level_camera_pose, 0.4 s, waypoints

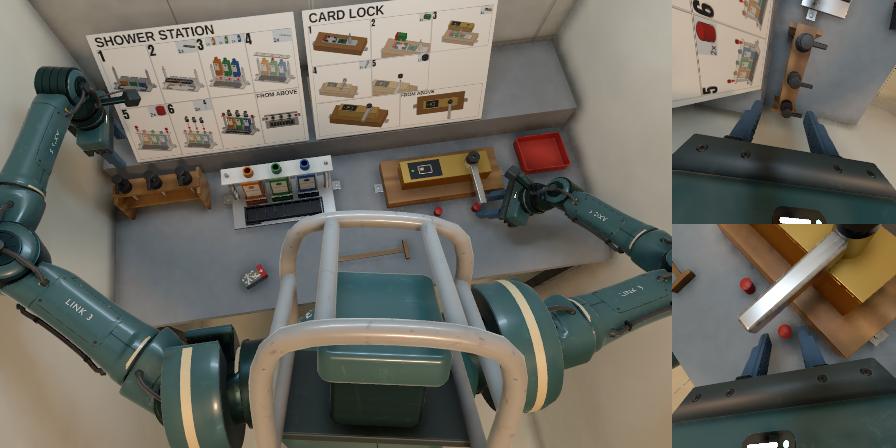R 370 1055 437, -54 82 21, 36 0 93, 38. L -448 835 474, 1 100 1, 15 1 -99, 58. Base. Camera 1089, 0 94 35, 100 0 0
R592764359446582521536500593038 L388709369501600501515501401058 B500500500

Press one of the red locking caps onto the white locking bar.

R590768360446582521537500593038
